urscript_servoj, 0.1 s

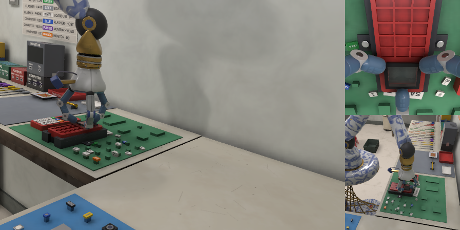R joints -17 35 -49 115 38 47 -110, 441 -155 887, 0 1 -100, 57 82 1, 44, tips 0 -30 133, 26 15 133, -26 15 132. Torso joints 520. Base. Camera -83 -678 1122, 86 45 -24, 49 -86 13
servoj([-0.2943, 0.6163, -0.8569, 2.0125, 0.6584, 0.8130, -1.9173])
rq_move(176)
set_thumb([0.000, -0.030, 0.133])
set_index([0.026, 0.015, 0.133])
set_middle([-0.026, 0.015, 0.132])
set_torso([0.520])
set_base([0.000, 0.000, 0.0000])

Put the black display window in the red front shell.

servoj([-0.2875, 0.6214, -0.8478, 2.0153, 0.6672, 0.8047, -1.9245])
rq_move(203)
set_thumb([0.000, -0.026, 0.131])
set_index([0.018, 0.012, 0.129])
set_middle([-0.018, 0.012, 0.128])
set_base([0.000, 0.000, 0.0003])
